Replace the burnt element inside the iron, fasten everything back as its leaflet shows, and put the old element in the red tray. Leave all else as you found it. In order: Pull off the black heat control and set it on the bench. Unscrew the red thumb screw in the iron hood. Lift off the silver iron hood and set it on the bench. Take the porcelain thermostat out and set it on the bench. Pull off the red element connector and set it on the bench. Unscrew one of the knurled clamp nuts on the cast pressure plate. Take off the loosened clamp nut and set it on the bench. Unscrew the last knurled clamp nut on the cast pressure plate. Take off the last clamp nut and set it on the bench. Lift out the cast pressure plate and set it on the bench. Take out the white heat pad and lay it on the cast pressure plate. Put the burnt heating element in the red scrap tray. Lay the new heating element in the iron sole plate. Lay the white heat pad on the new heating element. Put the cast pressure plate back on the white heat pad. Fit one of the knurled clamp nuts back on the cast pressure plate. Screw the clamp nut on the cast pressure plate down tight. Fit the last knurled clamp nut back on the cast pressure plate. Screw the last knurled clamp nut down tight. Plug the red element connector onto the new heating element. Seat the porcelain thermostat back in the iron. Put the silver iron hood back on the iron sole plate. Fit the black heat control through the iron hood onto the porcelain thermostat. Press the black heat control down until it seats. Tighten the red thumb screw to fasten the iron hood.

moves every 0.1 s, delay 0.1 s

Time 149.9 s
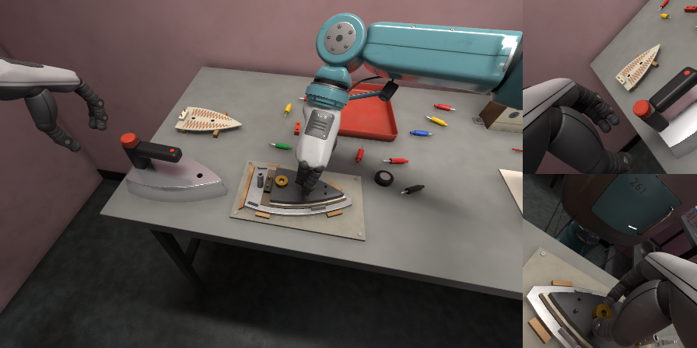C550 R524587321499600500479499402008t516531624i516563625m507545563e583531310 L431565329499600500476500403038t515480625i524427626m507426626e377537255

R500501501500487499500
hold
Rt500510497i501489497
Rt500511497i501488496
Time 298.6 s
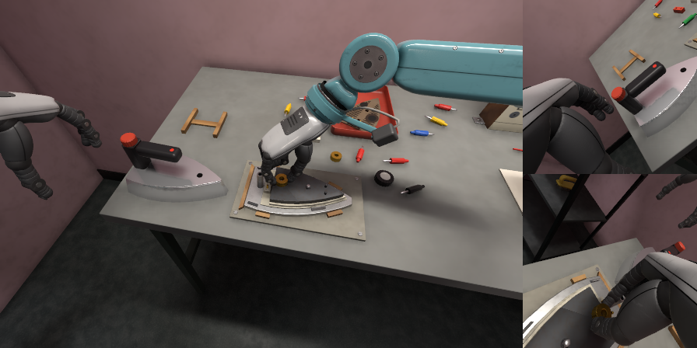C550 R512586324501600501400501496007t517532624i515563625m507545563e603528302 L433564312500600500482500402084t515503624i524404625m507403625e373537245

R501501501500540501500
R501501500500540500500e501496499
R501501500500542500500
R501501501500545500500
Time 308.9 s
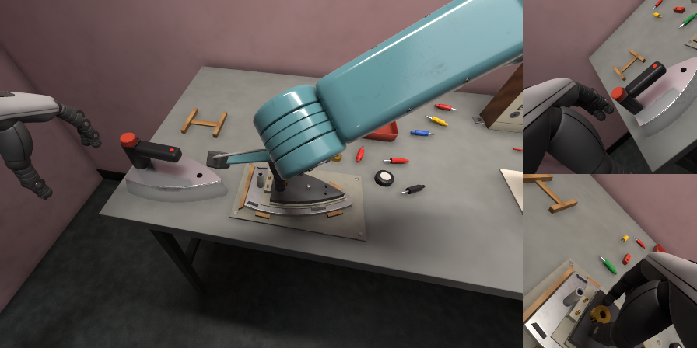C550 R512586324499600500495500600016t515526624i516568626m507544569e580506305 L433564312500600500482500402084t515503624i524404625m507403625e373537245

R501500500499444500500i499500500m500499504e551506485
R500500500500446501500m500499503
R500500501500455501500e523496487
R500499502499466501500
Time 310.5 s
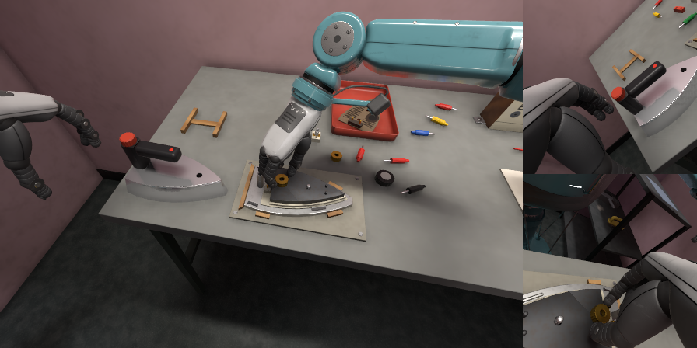C550 R512585324500600499436500423015t515525624i515568626m506544574e585530310 L433564312500600500482500402084t515503624i524404625m507403625e373537245

R500500500501443499500e447502511
R499501500501444499500
R500501501501460498500
R500500501501482498500
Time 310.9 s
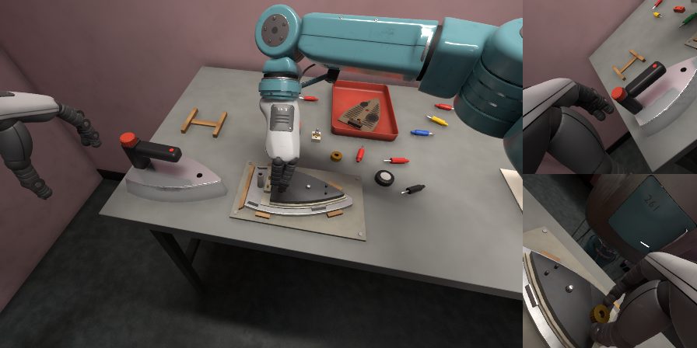C550 R512585323500600499505499400015t515525624i515568626m506544574e566532313 L433564312500600500482500402084t515503624i524404625m507403625e373537245

hold
hold
R500501500
Rt500504500i500495500
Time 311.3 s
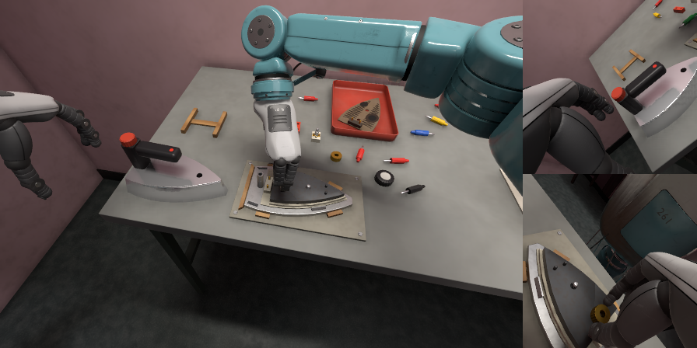C550 R512585324501600500509500400015t515525624i515568626m506544574e565532313 L433564312500600500482500402084t515503624i524404625m507403625e373537245

R500503499t500506500i500494500
R500504499500500501500i500493500
Rt500502500i500498500e501498500
R500501500500501500500t501505498i501494498m500500499
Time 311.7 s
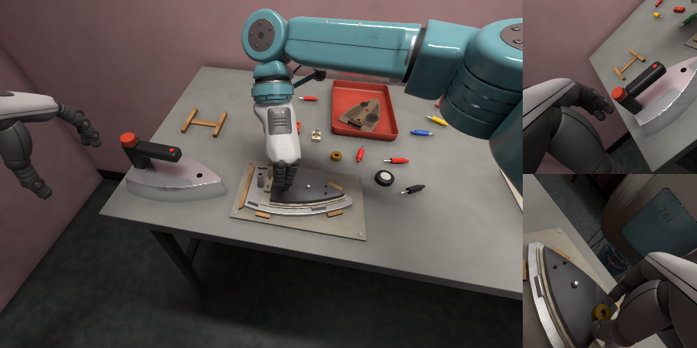C550 R512586323500600500509500400011t514528625i515564626m506544574e565532313 L433564312500600500482500402084t515503624i524404625m507403625e373537245

R500501501500502500500t502511497i502488496m500500497
R500501501500510500500t503517495i503483494
R501500501501529500500m500500497
R501500501501547500500m500500497e542499495
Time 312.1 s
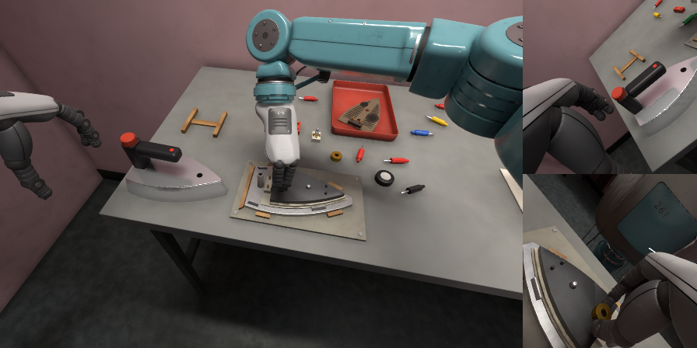C550 R512587323501600501490501401008t515530624i516563625m506544572e570532312 L433564312500600500482500402084t515503624i524404625m507403625e373537245

R501500501500556500500t502515496m500500497
R501500501499558500500m500500497e551492487
R501500501500557501500
R501500500500556501500m500500497
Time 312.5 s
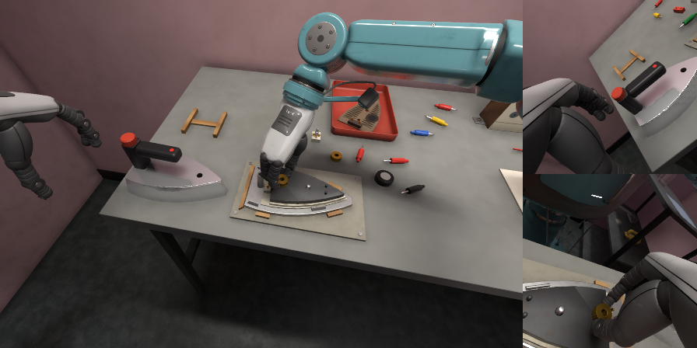C550 R512587324502600500421502439008t515530624i516563625m506544568e590529308 L433564312500600500482500402084t515503624i524404625m507403625e373537245

R501500500500553501500e536481481
R501500500500549501500m500500497e522468483
R501500500500542501500
R501500500500535501500m500500497e500462489
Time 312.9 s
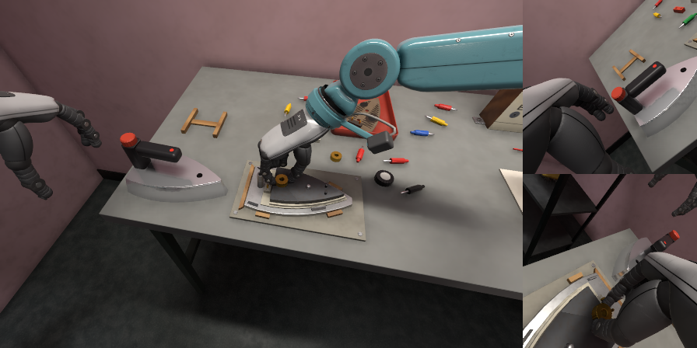C550 R512587324501600500400501505008t515530624i516563625m506544565e600518301 L433564312500600500482500402084t515503624i524404625m507403625e373537245

R501500500500530501500
R501500499500529500500e494476494
R501501499499530500500e500498499
R500500499500532500500e505517505
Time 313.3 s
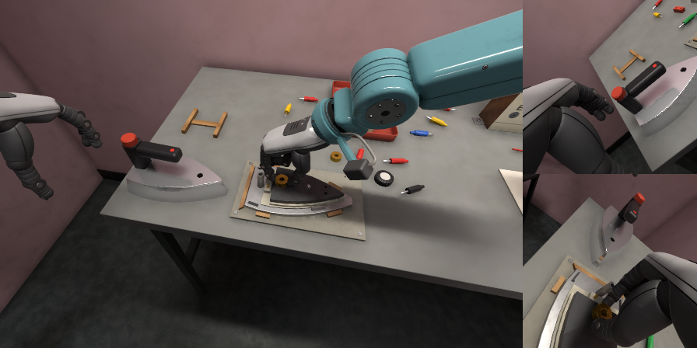C550 R512587323501600499411501546008t515531624i516563625m506544563e598509299 L433564312500600500482500402084t515503624i524404625m507403625e373537245

R500500499500534500500
R500500500500540500500
R500500500501548500500
R500500500501554500500
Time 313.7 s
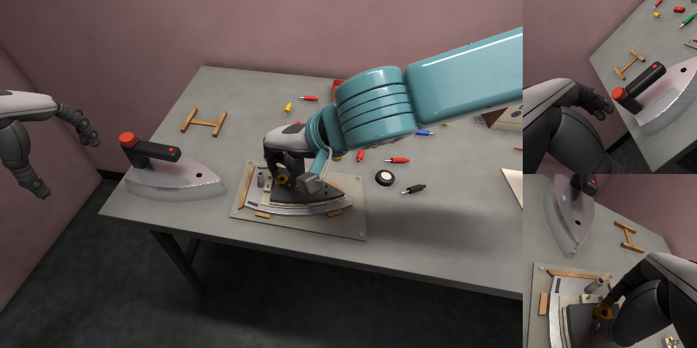C550 R512586323500600499451501587008t515531624i516563625m506544563e594513303 L433564312500600500482500402084t515503624i524404625m507403625e373537245

R500500500501557500500e451497517
R500500500500557500500
R499500500500557499500e446501511
R499500500500557499500
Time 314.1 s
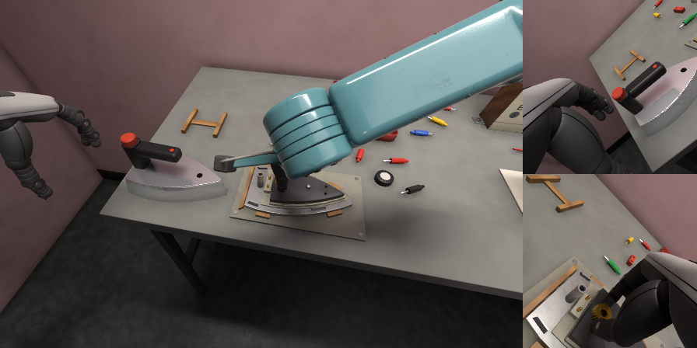C550 R512587324499600499531501595008t515530624i516563625m506544563e573513309 L433564312500600500482500402084t515503624i524404625m507403625e373537245

R499500500501557499500e454508505
R500500500500557499500e461507502
R500500499500557499500e462494496
R500500500500545499500e472489494
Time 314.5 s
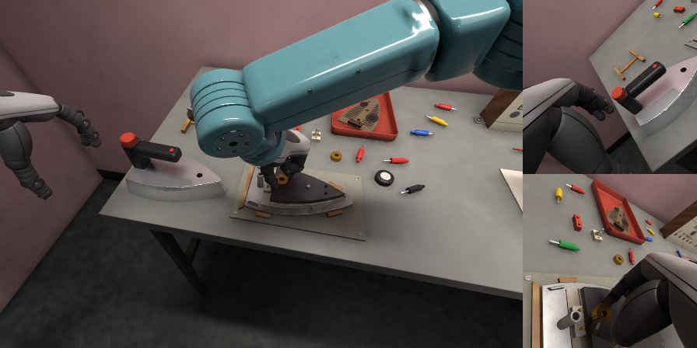C550 R512587324499600500591501542008t515530624i516563625m506544563e556514309 L433564312500600500482500402084t515503624i524404625m507403625e373537245

R499499500500523499500
hold
hold
hold
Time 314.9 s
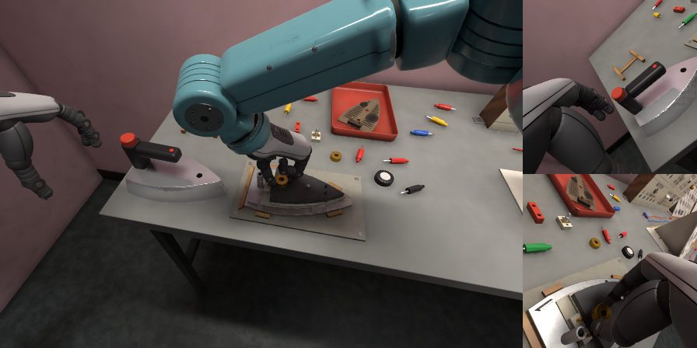C550 R512587324500600500597500523008t515530624i516563625m506544563e553513308 L433564312500600500482500402084t515503624i524404625m507403625e373537245

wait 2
Rt502508498i501492498
Rt500499500i500499500
R500498500500498500500i500501500
R500496500500493500500t500498500i500501500
R500497500500474501500t500498500i500502500
R500499500500455501500t500497500i500502500
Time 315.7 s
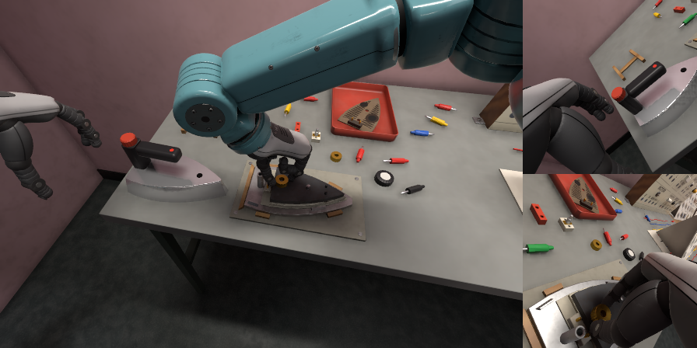C550 R512586324500600500595500532012t515528625i516565626m506544563e555511308 L433565312500600500482500402084t515503624i524404625m507403625e373537245

R501500500500446500500t500497500i500503500e529486497
R500500500500444500500m500499505
R500500500500444500500m500499507
R500500500500444500500m500500509e546495493
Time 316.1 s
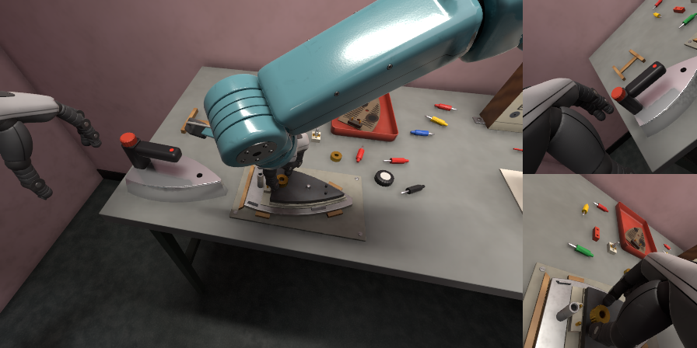C550 R512586324499600500554501584015t515525625i516568626m506544564e565507307 L433564312500600500482500402084t515503624i524404625m507403625e373537245

R500500500500444500500m500500505
R500500499500444501500m500500503e554502487
R501500500500444501500m500500502
R501500500500446500500
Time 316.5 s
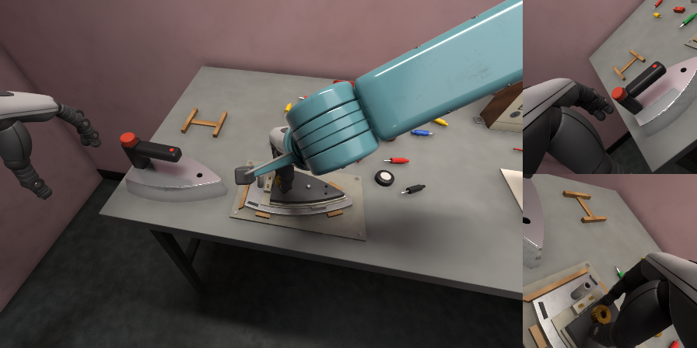C550 R512586323500600500464500593016t515525624i516569626m506543572e590507302 L433564312500600500482500402084t515503624i524404625m507403625e373537245

R501500501499456500500m500501502e524496487
R500500502499466501500e509488490
R500499502499471501500
R500500501500472501500e505501498
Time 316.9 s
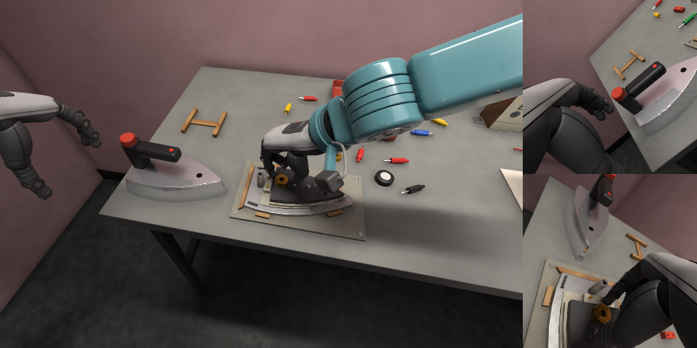C550 R512586323501600499420501560016t515525625i516569626m506544574e596506299 L433564312500600500482500402084t515503624i524404625m507403625e373537245

R500500502500472500500e512522504
R500501501500471500500e516537507
R501500500500470500500
R501501500500468500500
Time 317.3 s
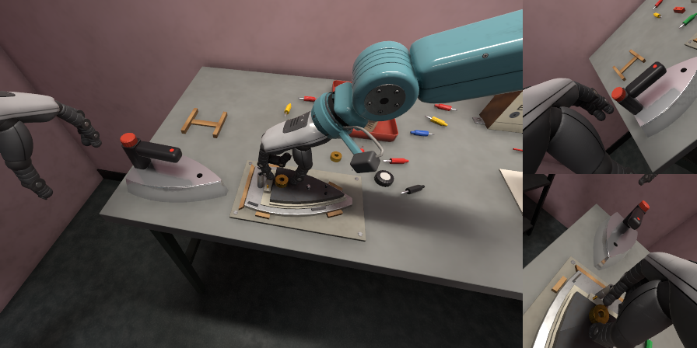C550 R512586324501600499402501518016t515525625i516569626m506544574e601516301 L433564312500600500482500402084t515503624i524404625m507403625e373537245

R500500500500461500500
R500500499500453500500
R499500500500448500500e469522518
R499500500500445500500
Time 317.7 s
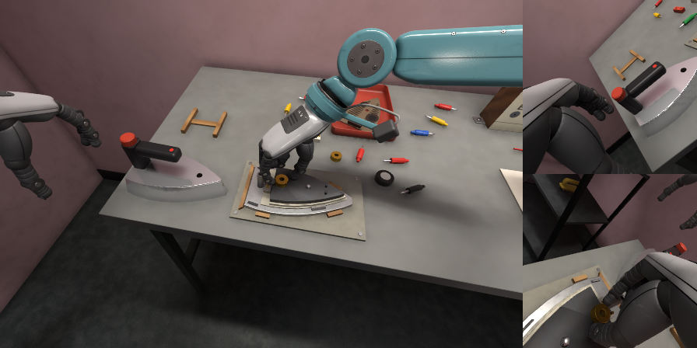C550 R512586323501600500409501459016t515525625i516569626m506544574e594528306 L433564312500600500482500402084t515503624i524404625m507403625e373537245

R499500500500443500500e451508517
R499501500500443500500
R499500500501443499500e447501510
R500501500501446499500
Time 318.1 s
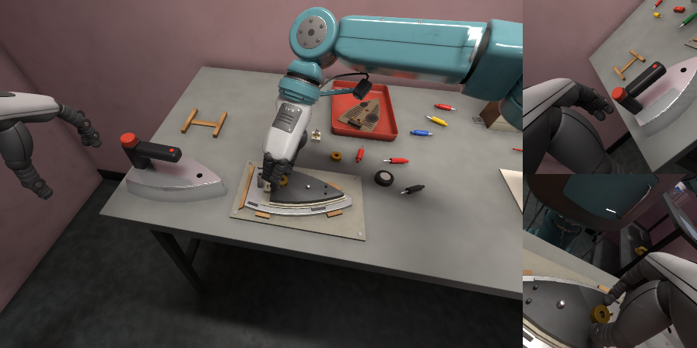C550 R512586324499600499467499406016t515525625i516569626m506544574e573532312 L433565312500600500482500402084t515503624i524404625m507403625e373537245

R500500501501464499500
hold
hold
hold
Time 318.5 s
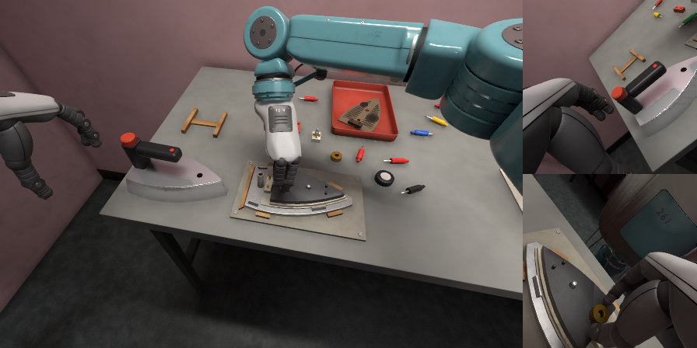C550 R512586324500600500509500400016t515525625i516569626m506544574e565532313 L433564312500600500482500402084t515503624i524404625m507403625e373537245

hold
R500502500t501506500i500494500
R501504499
Ri500493500
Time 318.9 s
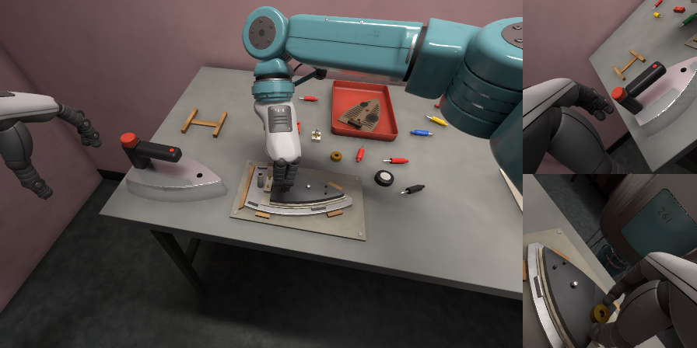C550 R512586324500600500509500400013t515527625i516566626m506544574e565532313 L433564312500600500482500402084t515503624i524404625m507403625e373537245

R500502500t500501499i500497499
R500501501500502499500t501507498i501492498m500500499
R500501501500507499500t501513496i502487495m500500497e503498500
R500501500501525500500t501517495i502483494
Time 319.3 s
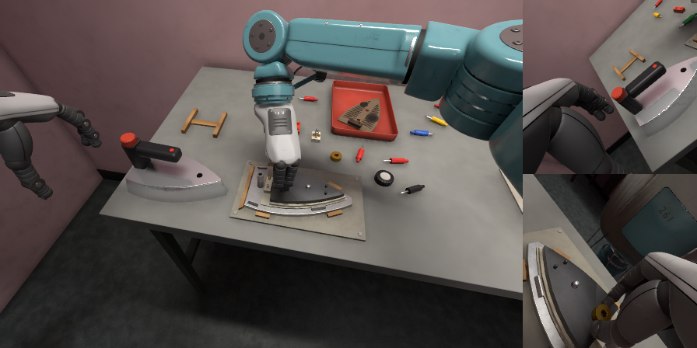C550 R512587324501600500508500400010t515528624i516564626m506544574e565532313 L433564312500600500482500402084t515503624i524404625m507403625e373537245

R500500500501544500500t501516496m500500497e539497496
R501500501500554501500t502515496m500500497
R500500501500557501500m500500497e551495488
R500500501500557501500t504515496m500500497
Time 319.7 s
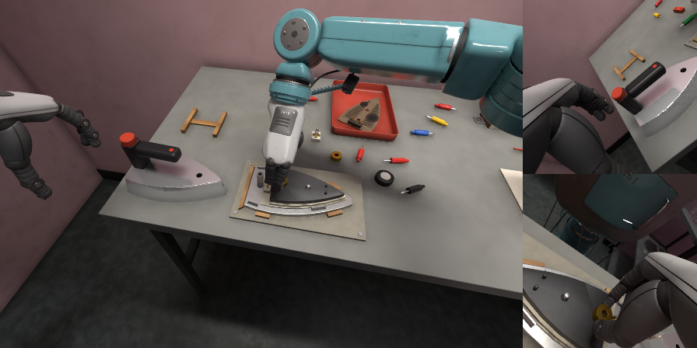C550 R512587323501600501447501415008t513530624i515562625m506544570e584530310 L433564312500600500482500402084t515503624i524404625m507403625e373537245

R501500501500557501500m500500497e544485482
R501500501500554501500
R501500501500550501500m500500497e524472483
R501500501500543501500e511465486
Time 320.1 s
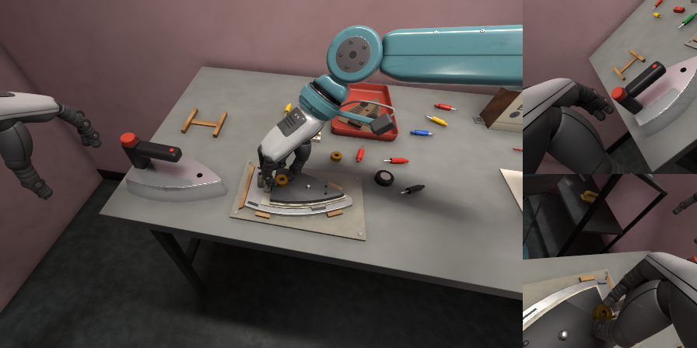C550 R512587323502600500402501479008t514530624i515563625m506544567e599522303 L433564312500600500482500402084t515503624i524404625m507403625e373537245

R501500501500536501500m500500497
R501500501500531500500
R501500500500529500500e493475494
R501500499500530500500e499494498
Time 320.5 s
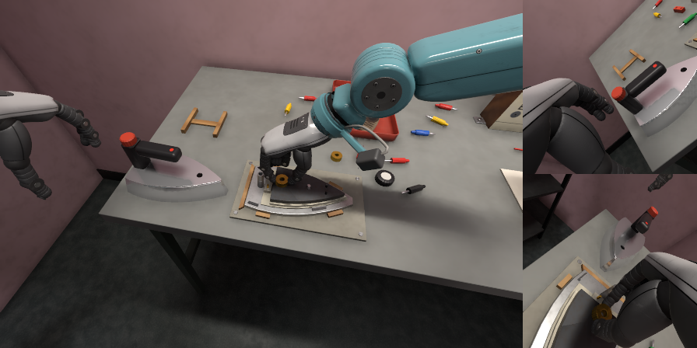C550 R512587323501600499405501530008t514531624i515563625m507544564e598509299 L433564312500600500482500402084t515503624i524404625m507403625e373537245

R501500499500531500500e505513503
R501500500500533500500e502519506 Le500503501
R500500500501538500500
R500500500501546500500
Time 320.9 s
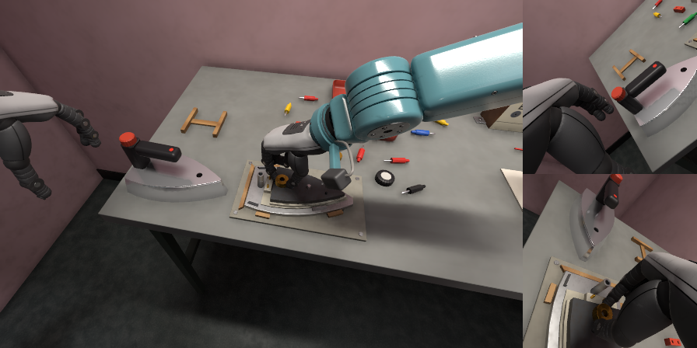C550 R512586323500600498428501569008t514531624i515563625m507544563e598513301 L433564312500600500482500402084t515503624i524404625m507403625e373537245

R500500500501553500500e461499517
R500500500500557500500 Le500498499
R500500500500557499500
R500500500501557499500e445501512
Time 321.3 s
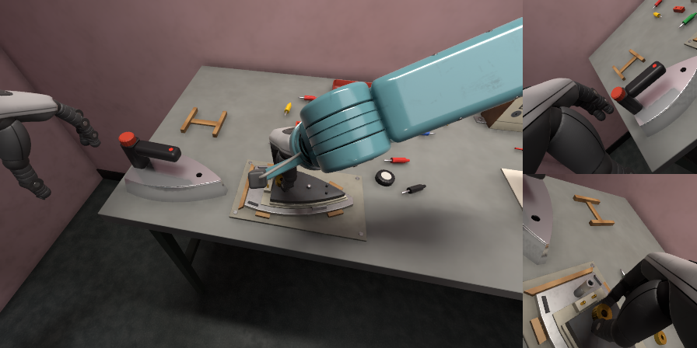C550 R512587323498600498496502600008t514530624i515563625m507544563e580513307 L433564312500600500482500402084t515503624i524404625m507403625e373537245

R500500500501557499500
R500500500500557499500e455509506
R500500499500557499500e461508503
R500500499500556499500e462495497
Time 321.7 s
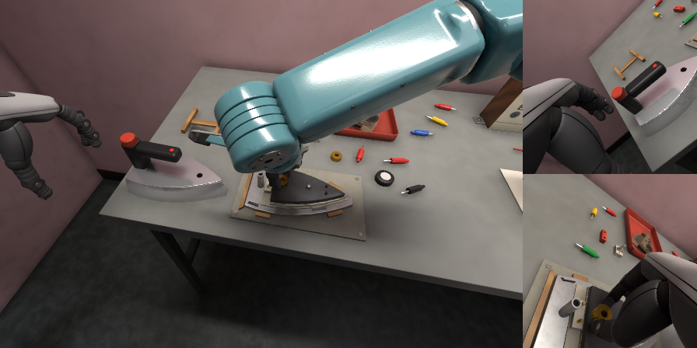C550 R512587324498600500571501570008t514530624i515562625m507544563e561516310 L433564312500600500482500402084t515503624i524404625m507403625e373537245

R500500499500547499500e471488494
R500499500500527499500
R500499500
hold
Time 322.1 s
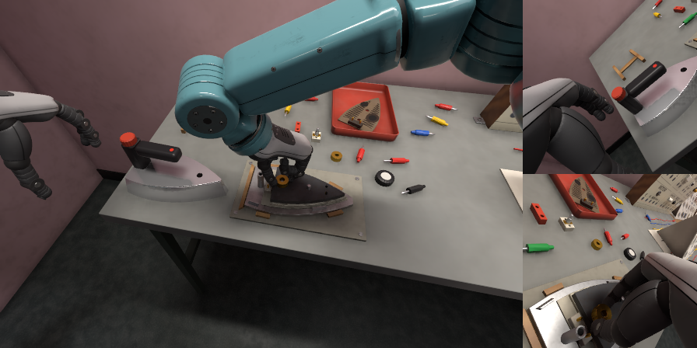C550 R512587323500600500597500523008t514530624i515562625m507544563e553513308 L433564312500600500482500402084t515503624i524404625m507403625e373537245

Rt504515495i502486495m500501499
Rt504513496i502488496
Rt501506499i501495499
Rt499500500i500501500m500499501
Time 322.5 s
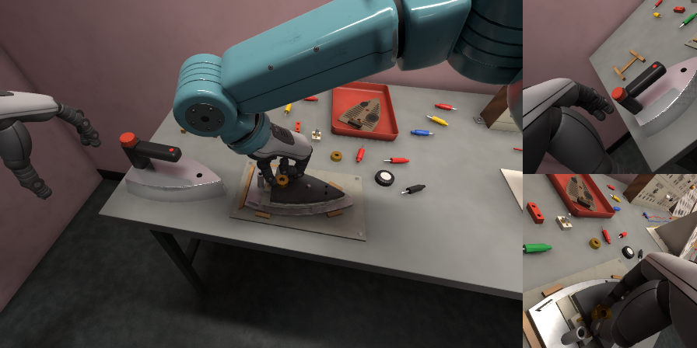C550 R512587323500600500597500523009t515530624i515563625m507545562e553513308 L433564312500600500482500402084t515503624i524404625m507403625e373537245

R500498500500498500500t499499500
R500496500500495500500t500498500i500501500
R500497500500478501500t500498500i500502500
R500499500500458501500t500497500i500503500
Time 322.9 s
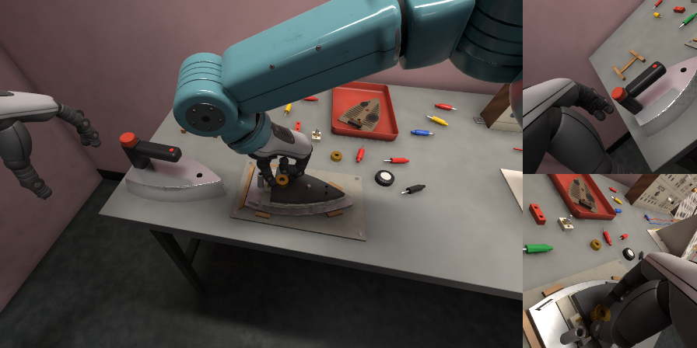C550 R512586323500600500596500530012t514528625i515565625m507544563e555512308 L433564312500600500482500402084t515503624i524404625m507403625e373537245

R500500500500447500500e526487497
R500500500500444500500m500500503
R500500500500444500500t501499500m500500506e540490495
R500500500500444500500t501500500m500499507
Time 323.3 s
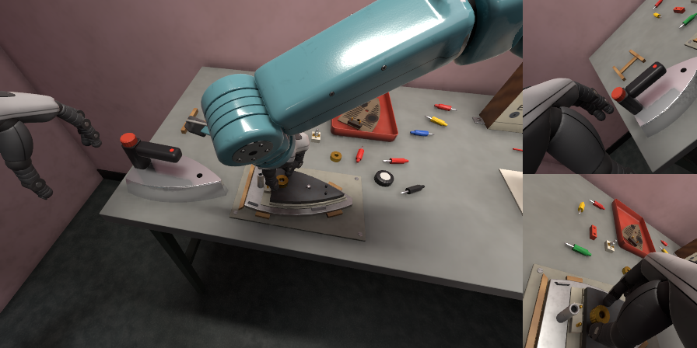C550 R512586324499600500548501588015t514525624i515567625m507544565e568508307 L433565312500600500482500402084t515503624i524404625m507403625e373538245

R500500500500444500500m500500505e550499491
R501500499500444500500m500501503
R501500499499444501500m500500502e551506485
R501500501499445501500m500500502
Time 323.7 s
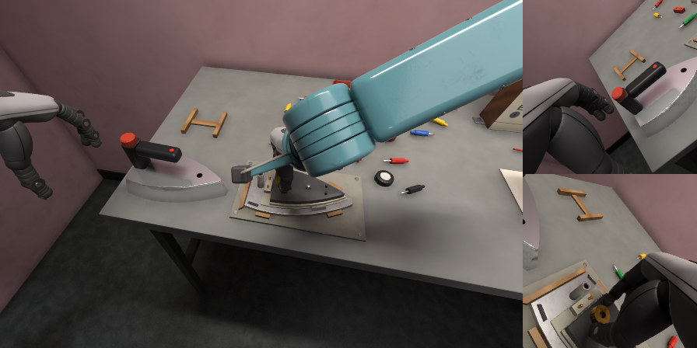C550 R512586323500600499468501595016t515525624i515568625m507544571e590508303 L433565312500600500482500402084t515503624i524404625m507403625e373537245

R500499501500453501500m500500502e526493485
R500500501500464501500m500500502
R500500502499471500500
R501500502499473500500e504500498
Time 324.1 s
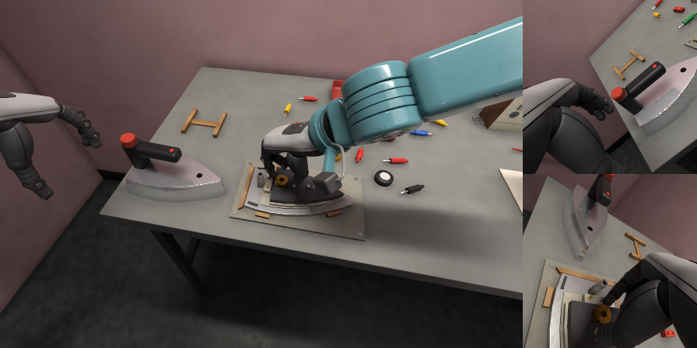C550 R512586323501600499418501557015t515525624i515568625m507543573e597505298 L433565312500600500482500402084t515503624i524404625m507403625e373537245

R500499502500472500500e509518503
R499500501500471501500e515534506
R500501500500470500500
R501500500500468500500
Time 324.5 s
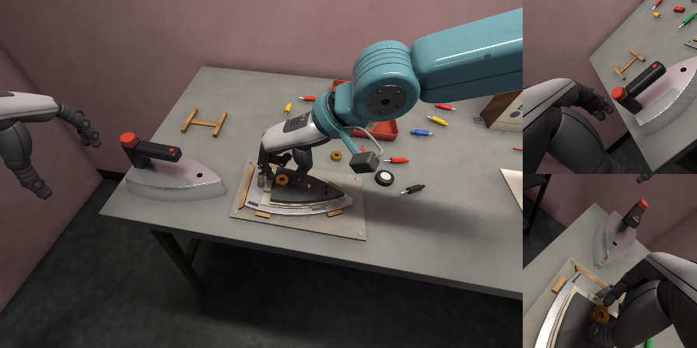C550 R512586323500600499402501520015t515525624i515568625m507543574e601515300 L433564312500600500482500402084t515503624i524404625m507403625e373537245

R500500499500462500500
R500501500500455500500
R500501500500449500500e470522518
R500500500500445500500
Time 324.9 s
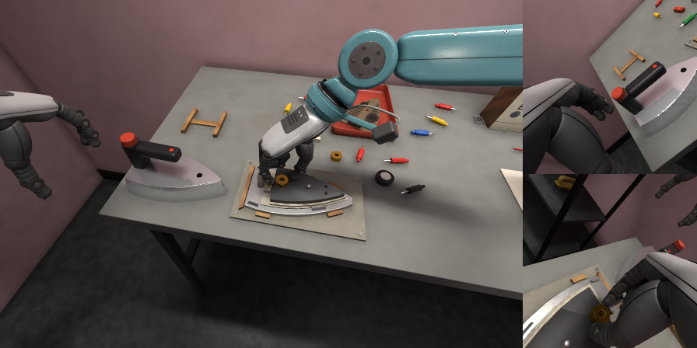C550 R512586323501600499407501463015t515525624i515568625m507543574e594528306 L433564312500600500482500402084t515503624i524404625m507403625e373537245

R499500500500444500500e453510517
R499501500500444500500
R499500500501443500500e448502511
R500501500501444499500
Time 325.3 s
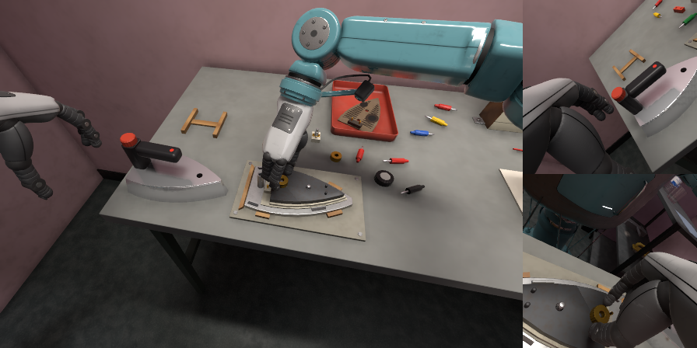C550 R512586324500600499463499407015t515525624i515568625m507543574e574532312 L433565312500600500482500402084t515503624i524404625m507403625e373537245

R500500500501460498500
R500500500501482499500
R501500501501495499500
hold
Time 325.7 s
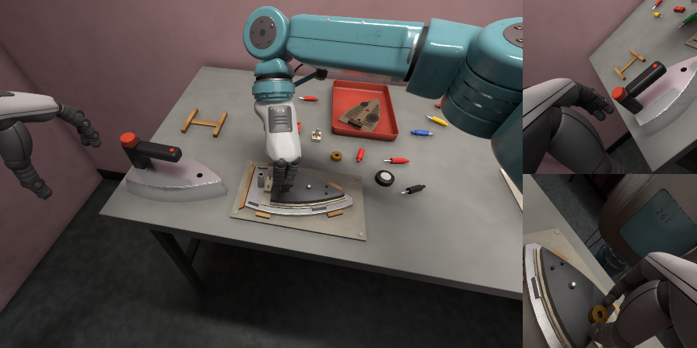C550 R512585323500600500509500400015t515525624i515568625m507543574e565532313 L433564312500600500482500402084t515503624i524404625m507403625e373537245

hold
R500502500t500504500i500496500
R500504500501501500500t500506500i500495500
Ri500495500
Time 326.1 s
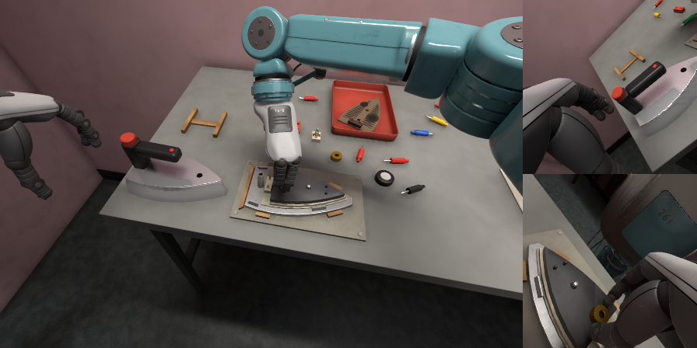C550 R512586323501600500509500400013t515527624i515566626m507543574e565532313 L433564312500600500482500402084t515503624i524404625m507403625e373537245

Rt500505500i500494500
R500501500500502500500t500503499i500496499
R500501500500507500500t501509497i501491497m500500498e504497500
R500501501500525500500t502514495i503486495m500500497
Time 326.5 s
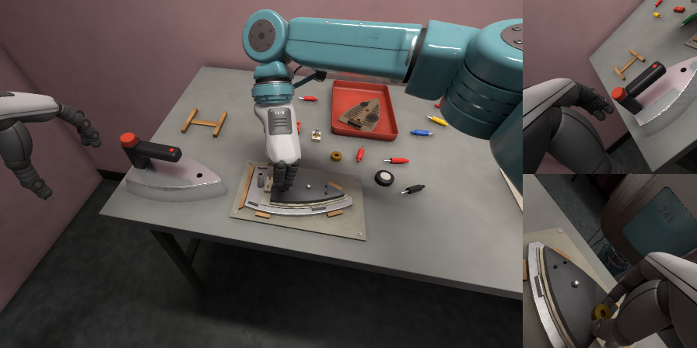C550 R512587323500600500507500400009t515529625i515563626m507543574e566532313 L433564312500600500482500402084t515503624i524404625m507403625e373537245

R500500501500544500500t502516495i503485495
R501500500500554500500i503484495m500500497e549498492
R501500500500557500500m500500497
R500500500500557500500m500500497e550490484
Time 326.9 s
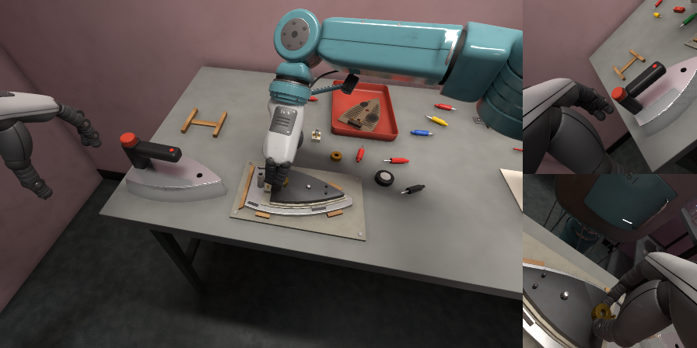C550 R512587323502600501447501415007t514531624i517563625m507543570e584531310 L433564312500600500482500402084t515503624i524404625m507403625e373537245

R501500501500557501500t504515496i501485495m500500497
R501500501500553501500e538481481
R500500501500550501500m500500497e524470483
R500500501500543501500
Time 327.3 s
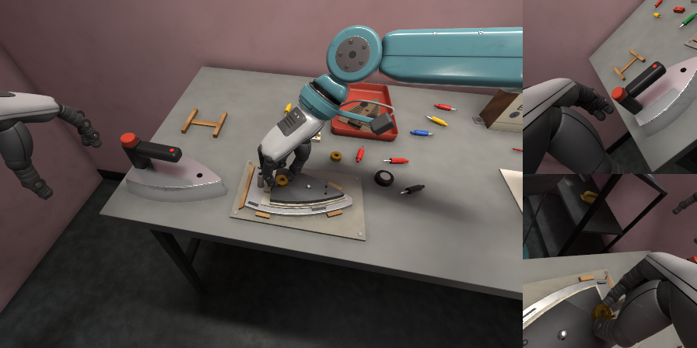C550 R512587324502600499402501479007t515531624i516562625m507544567e599522303 L433564312500600500482500402084t515503624i524404625m507403625e373537245

R501500500501536501500m500500497e503463488
R501500500500531500500
R501500499500529500500e493475494
R500500499500530500500m500501499e501495498
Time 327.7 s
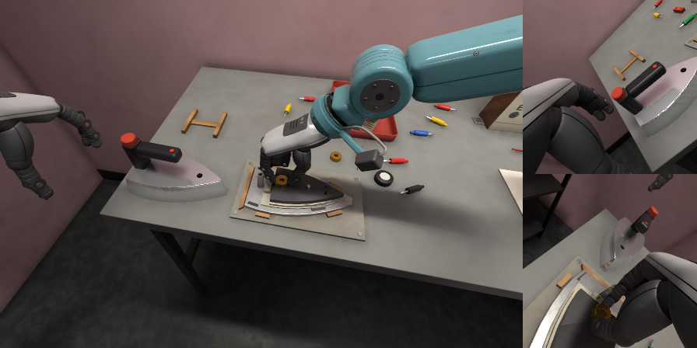C550 R512587324501600499405501530007t515531624i515562625m507544564e598509300 L433565312500600500482500402084t515503624i524404625m507403625e373538246

R500500499500532500500e505514504
R500500500500534500500
R500500500500539500500
R500500500500548500500
